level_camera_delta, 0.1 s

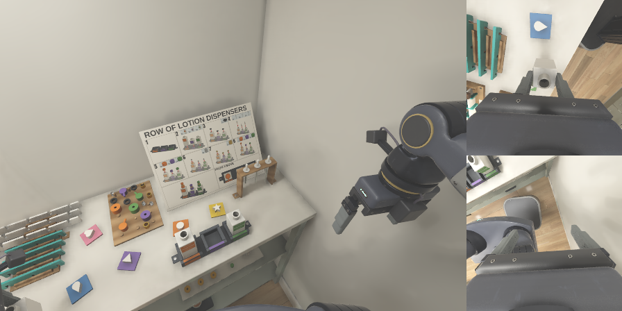R 261 385 215, 0 100 0, 99 0 17, 110. L -488 587 105, 0 100 0, 68 0 -73, 45. Base. Camera 697, 0 69 72, 100 0 0

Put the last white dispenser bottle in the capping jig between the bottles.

R500500499500500500500 L525458511500480500496 B500500500
